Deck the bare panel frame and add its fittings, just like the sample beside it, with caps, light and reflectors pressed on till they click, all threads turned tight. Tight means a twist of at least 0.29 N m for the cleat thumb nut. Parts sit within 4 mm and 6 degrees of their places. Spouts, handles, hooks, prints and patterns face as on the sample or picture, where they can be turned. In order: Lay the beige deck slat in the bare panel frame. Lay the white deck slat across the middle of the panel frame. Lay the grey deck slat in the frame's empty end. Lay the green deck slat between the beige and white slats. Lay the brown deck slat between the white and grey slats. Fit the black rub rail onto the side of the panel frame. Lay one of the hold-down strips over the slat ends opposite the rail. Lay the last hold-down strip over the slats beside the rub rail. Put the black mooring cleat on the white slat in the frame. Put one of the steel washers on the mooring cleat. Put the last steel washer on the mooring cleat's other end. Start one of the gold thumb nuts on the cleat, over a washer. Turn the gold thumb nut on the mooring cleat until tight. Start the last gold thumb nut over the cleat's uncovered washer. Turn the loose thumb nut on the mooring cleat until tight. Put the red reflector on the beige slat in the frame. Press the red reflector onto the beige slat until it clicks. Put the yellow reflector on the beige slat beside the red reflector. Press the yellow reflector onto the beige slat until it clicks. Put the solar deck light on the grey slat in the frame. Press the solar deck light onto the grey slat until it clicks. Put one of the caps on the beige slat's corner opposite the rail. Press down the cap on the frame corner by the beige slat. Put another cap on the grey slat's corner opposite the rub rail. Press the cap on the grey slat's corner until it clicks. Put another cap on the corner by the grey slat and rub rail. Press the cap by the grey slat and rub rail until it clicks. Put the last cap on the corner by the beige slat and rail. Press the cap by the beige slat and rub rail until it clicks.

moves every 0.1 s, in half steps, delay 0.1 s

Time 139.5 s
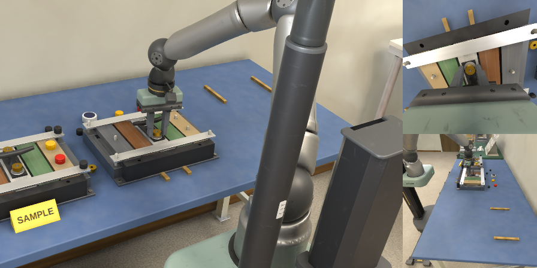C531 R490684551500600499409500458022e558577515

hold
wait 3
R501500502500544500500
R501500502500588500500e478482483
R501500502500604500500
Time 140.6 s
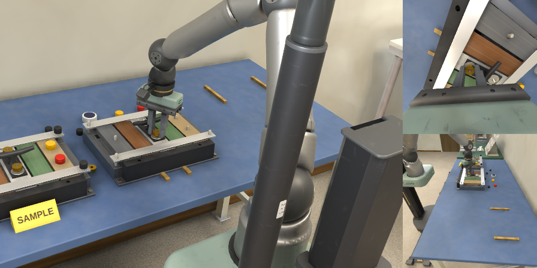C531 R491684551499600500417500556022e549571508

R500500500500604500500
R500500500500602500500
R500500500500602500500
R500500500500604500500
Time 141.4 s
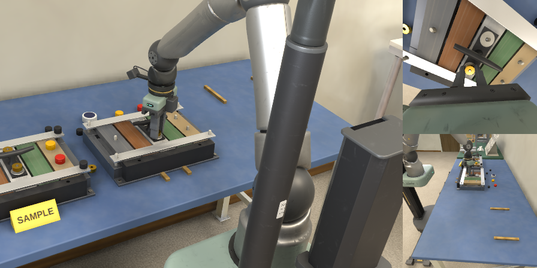C531 R491684551500600501556500583022e536566499

R500500503500604500500
R500500503500604500500
R500500503500604500500
R500500503500604500500
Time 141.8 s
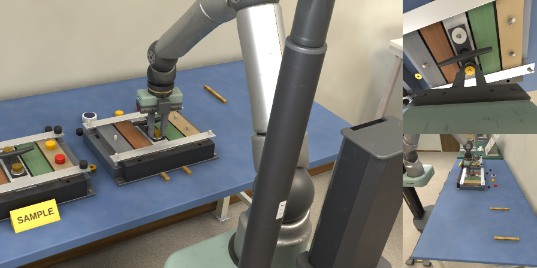C531 R491684551500600501598500518022e530566496

R500500503500604500500
R501500504500604500500
R502500503500602500500
R502500503500604500500
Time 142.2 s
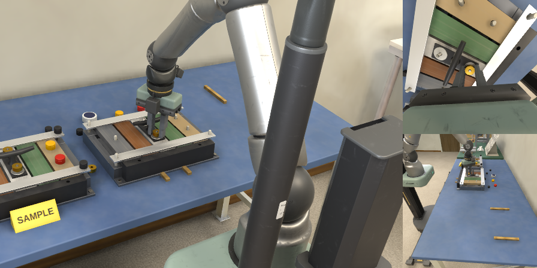C531 R490685551501600500582499442022e525566492

R502500503500604500500
R502500503500604500500
R502500503502604499500
R501500502502604499500e477504489
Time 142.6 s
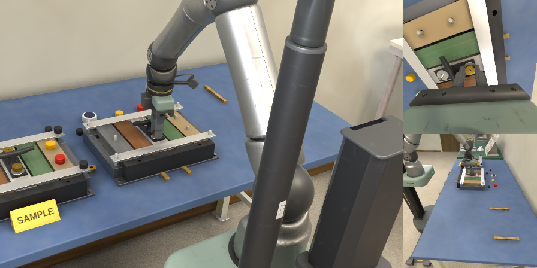C531 R491685551500600499516499401021e519567489

R498502501500604500500
R500502503500604500500
R500502503500598500500
R500500500500488500500
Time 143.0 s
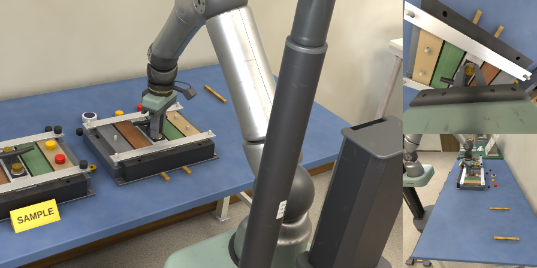C531 R491685551500600499444499417021e514568486

hold
hold
hold
hold
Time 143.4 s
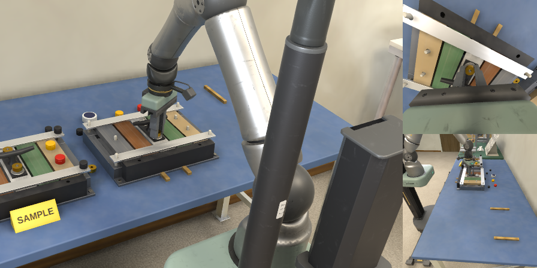C531 R491685551500600499456499410020e516567487

R500500500500510500500
R500500500500520500500
R500500500500518500500
hold
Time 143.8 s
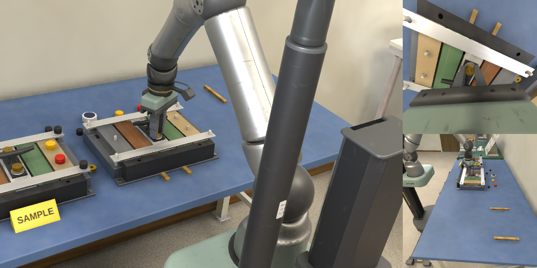C531 R491685551500600499450500413021e515567487

hold
R500500500500516500500
R500500500500526500500
R500500500500520500500
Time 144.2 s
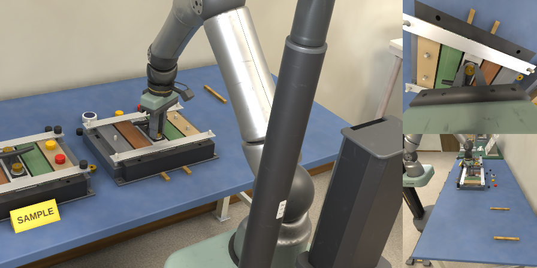C531 R491685551500600500444500417021e515567486

R500500500500510500500
hold
hold
R500500500500504500510
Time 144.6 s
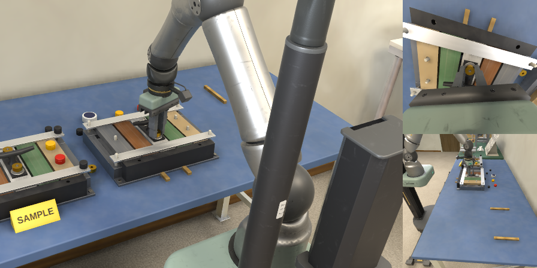C531 R491685551500600500440500420021e515567486

R500500500500504500508
hold
hold
R500494500
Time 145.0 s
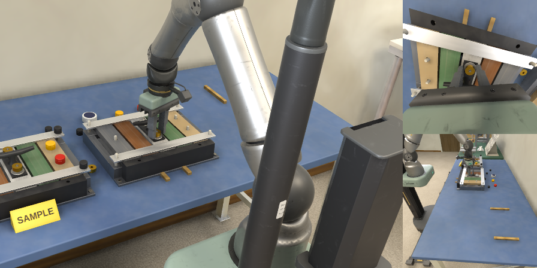C531 R491685551500600500439500421029e514567486

R500482500
R495460496500498500500
R489438491500492500500
R472442481500484500500
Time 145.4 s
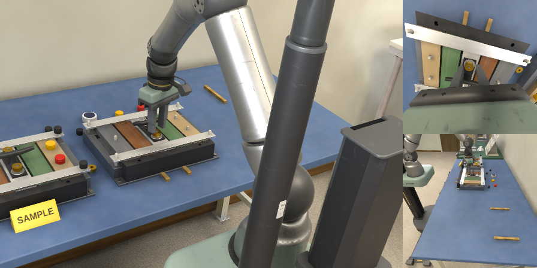C531 R489676550500600500441500420029e517564482

R451468469500474500500
R437494459500468500503
R434506456500466500500
R435512458500464500500
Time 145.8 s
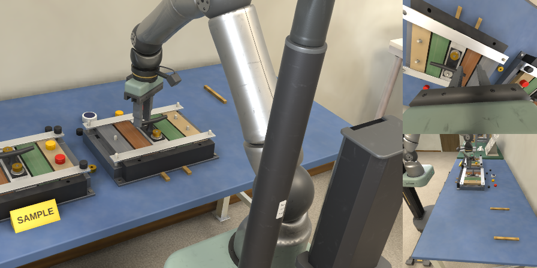C531 R477673542500600500460500408032e516563478

R434516456500464500500
R434516456500466500500
R434516459500466500500
R435522460500466500503
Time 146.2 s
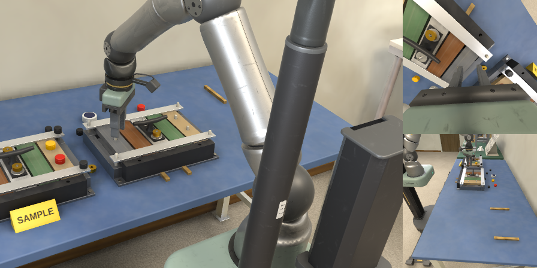C531 R463676532500600500486500401032e511565476

R439534460500466500500
R451550466500474500500
R472566481500486500500
R487564492500494500500
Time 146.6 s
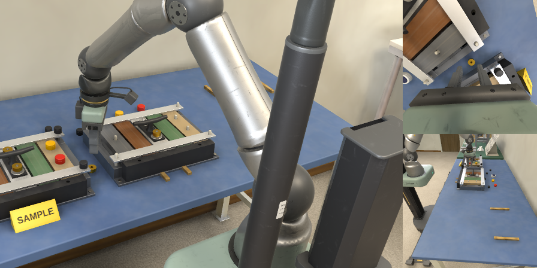C531 R452687525501600500505500400035e503571477

R496546498
R500526500
R500510500500500503500
hold
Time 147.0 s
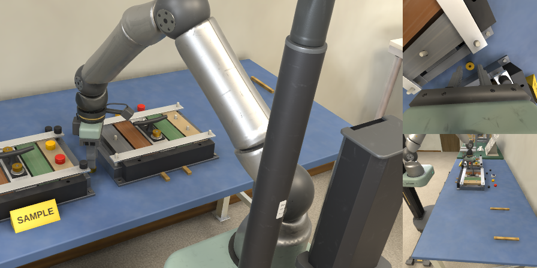C531 R452694525500600500506500400035e500573479

R500498500500500500500
hold
hold
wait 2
R500508500
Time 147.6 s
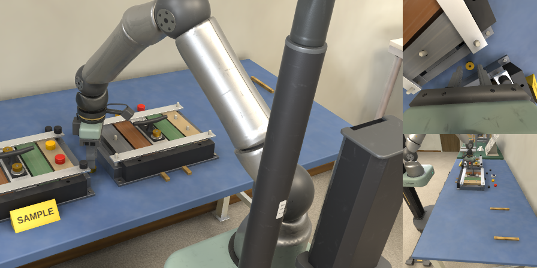C531 R452693525500600500506500400035e500573479

R500516500
R500522500
R500522500
R500520500
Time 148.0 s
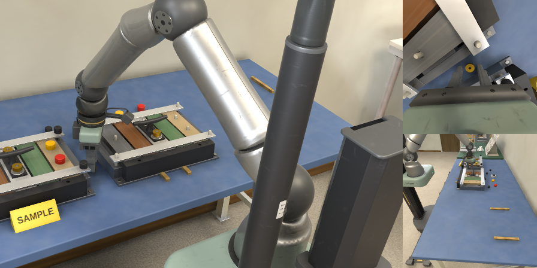C531 R452698525500600500506500400035e498575480

R500516500
hold
hold
R500500500501500502474
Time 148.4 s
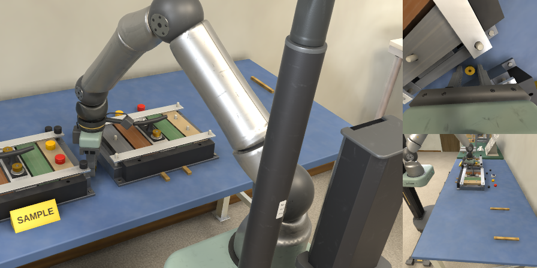C531 R452700525500600500506500400035e497576480

hold
hold
hold
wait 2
R500486500
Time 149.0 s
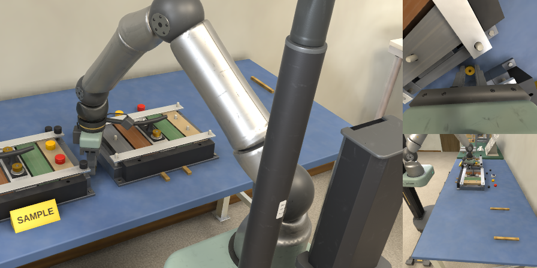C531 R452700525500600500506500400022e497576480

R501466502
R507440510500502500500e531472492
R515422521499506498500
R532422546500510500500
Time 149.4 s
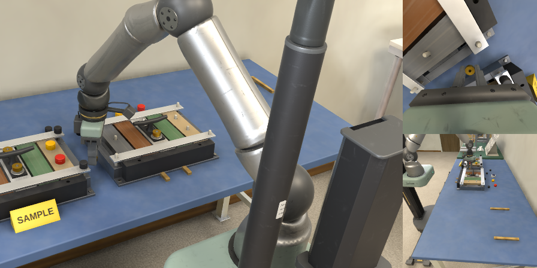C531 R454688527500600500504500400022e503571479

R545436566500516500500
R554450579500520500500
R556458583500520500500
R559460583500520500500
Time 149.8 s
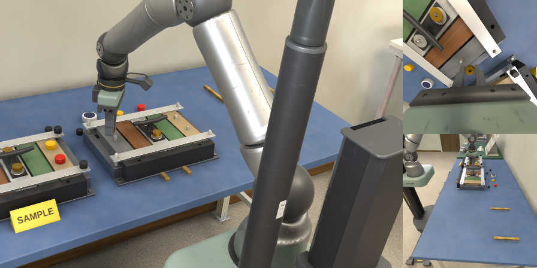C531 R464676543500600500491500400022e510568482

R558460584500520500500
R558464584500520500500
R557476580500518500500
R543518560500514500500
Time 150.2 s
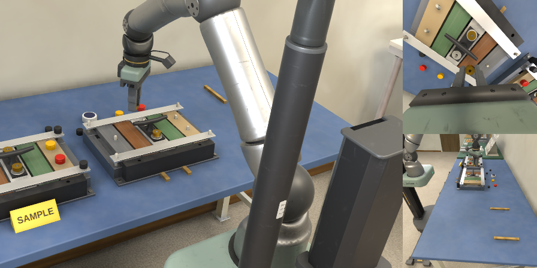C531 R477668562500600500476500403022e514569489

R524554537502508499500
R509558516502504499500
R503540505
R500520500
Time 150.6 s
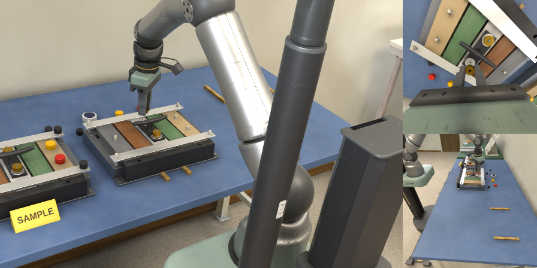C531 R480679567500600501472501404022e512574495

hold
hold
hold
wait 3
R500504500
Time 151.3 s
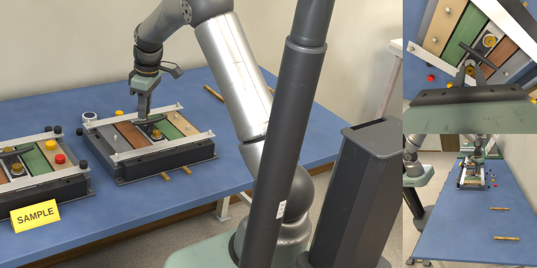C531 R480679567500600501472501404022e511574495

R499510498
R499514498
R500514500501500502500
R500512500
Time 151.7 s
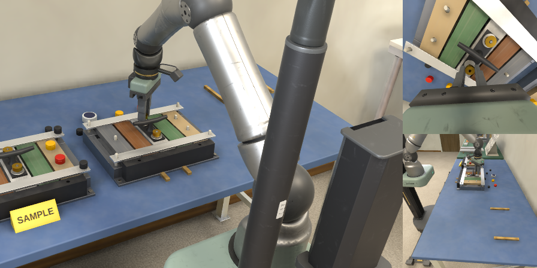C531 R480682567499600501472501404022e511575496

R500512500
hold
hold
hold
R500504500500528500500
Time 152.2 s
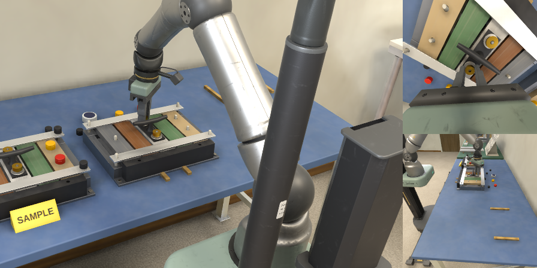C531 R480683567499600501472501404022e511575496

R500502500500556500500
R500502500500566500500
R500502500500562500510
R500502500500538500507
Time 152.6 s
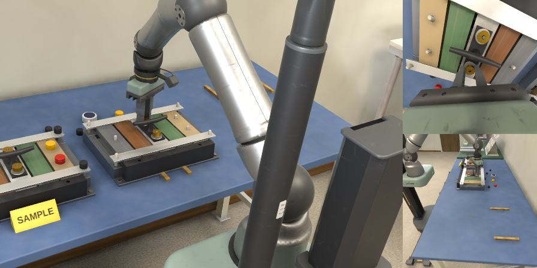C531 R480683567500600501438501422023e507577494

R500502500500504500500
R500500500500458500500
R500500500500420500500
R501498502500402500500e535492522
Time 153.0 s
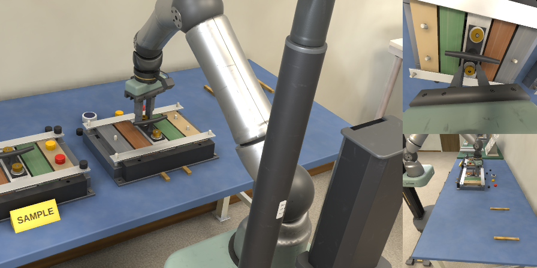C531 R480684566499600501447501415029e509576495

R500500500500396500500
R500500500500396500500
R499500498500398500500
R500498500500396500500
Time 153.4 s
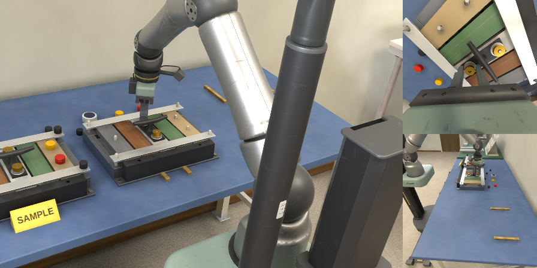C531 R480684566499600501522501403029e516575499

R502500499500396500500
R500500500500396500500
R500500500499396498500
R500500500499398498500
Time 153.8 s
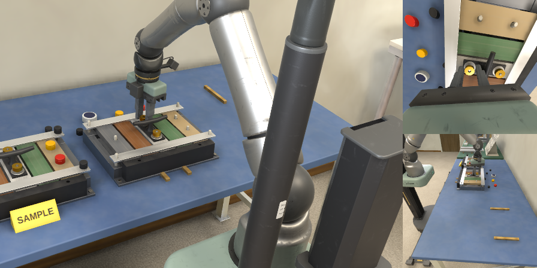C531 R480684566499600500585501448029e521575503

R500502500500398500500
R501500502500396500500
R500500500500396500500
R500500500500396500500
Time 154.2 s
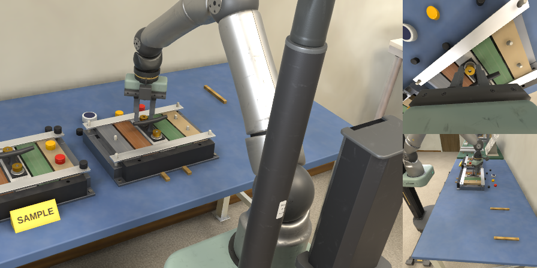C531 R480684567500600499597500524029e526575507

R502500499500396500500e531506522
R500500500500396500500
R500500500500398500500
R500500500499398498500
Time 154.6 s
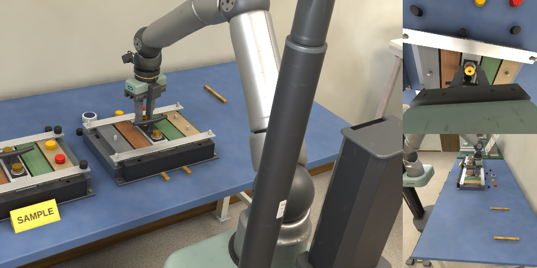C531 R480684567500600500551500586029e533577511

R501500502499396498500
R500500500500396500500
R500500500500396500500
R500502500500396500500
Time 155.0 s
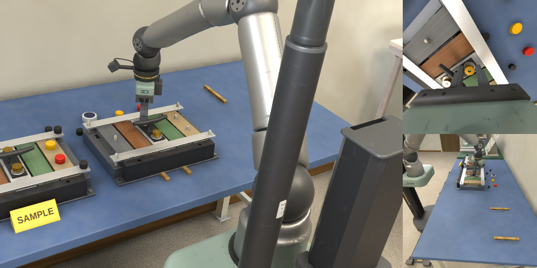C531 R480683566501600500475500597029e538579515

R500502500500398500500
R500500500500396500500
R500500500500396500500e533518523
R500500500500396500500
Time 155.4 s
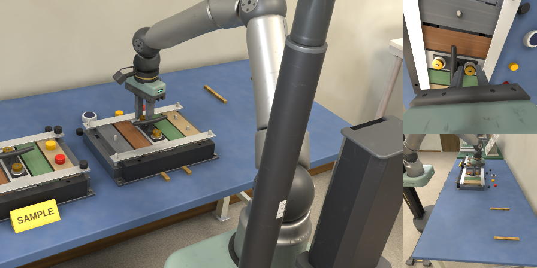C531 R480684567501600501414501550029e544582519

R500500500500396500500
R500500500500398500500
R500500500498404501500
R500500500498440501500
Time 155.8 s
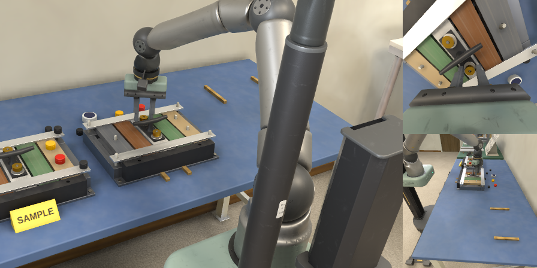C531 R480684567500600501403501475029e550586524

R500500500500480500500
hold
R500500500500500500481
hold
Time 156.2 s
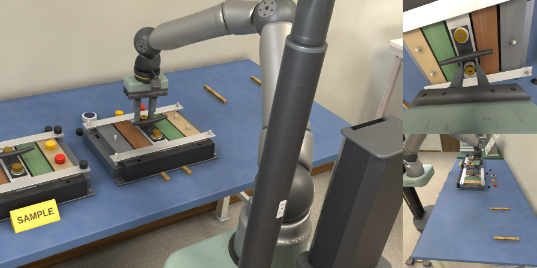C531 R480684567500600501409501458029e551586524

hold
R500500500
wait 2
R500500500500544500500
R500500500500588500500
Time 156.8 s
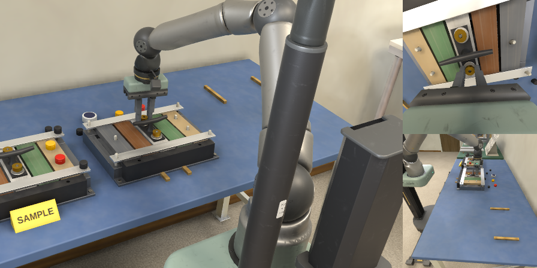C531 R480684566500600501407500462022e550586523

R500500500500604500500
R500500500500604500500
R500500500500604500500
R500500500500604500500e477488485
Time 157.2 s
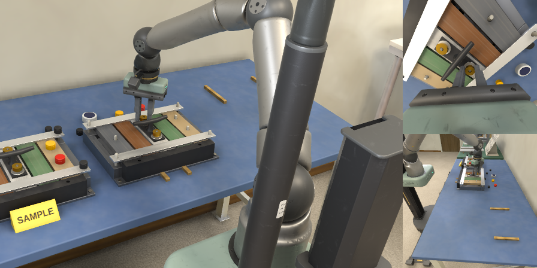C531 R480684566501600500408500538022e543581519

R500500500500604500500
R500500500500604500500
R500500500500604500500
R500500500500602500500
